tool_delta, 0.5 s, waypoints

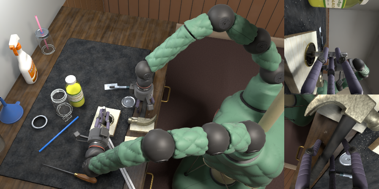R 10 1099 723, -1 100 -6, -65 -5 -76, 62. L -163 1033 638, 8 2 100, -50 -87 6, 22. Camera 1114, 0 81 58, 100 0 0

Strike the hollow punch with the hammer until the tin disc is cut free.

R500500504500500500460 L501499500501500500478
